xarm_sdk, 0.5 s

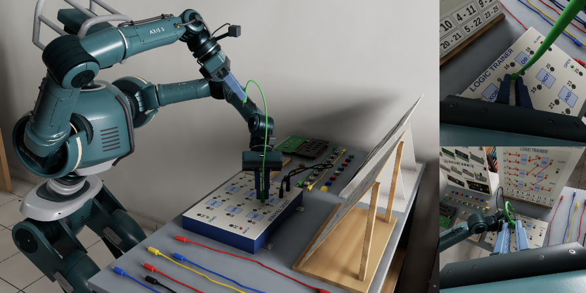R 502 -36 362, 60 16 -78, 26 -96 0, 11. L 564 -13 77, 18 -62 -77, -96 -26 -2, 11. Base. Camera 742 -1000 600, -27 89 -36, 96 30 0
right.set_servo_cartesian([502.4, -36.4, 362.1, -180.0, -38.6, 15.2])
right.set_gripper_position(88)
left.set_servo_cartesian([564.0, -13.2, 76.6, -178.7, -40.0, -75.6])
left.set_gripper_position(86)
base.move(0.0, 0.0, 0.0)

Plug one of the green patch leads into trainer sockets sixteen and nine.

right.set_servo_cartesian([530.4, -50.3, 269.8, -180.1, -42.0, 18.9])
right.set_gripper_position(3)
left.set_servo_cartesian([569.7, -7.3, 95.8, -179.0, -39.3, -75.4])
left.set_gripper_position(3)
base.move(0.1, 0.0, 0.0)
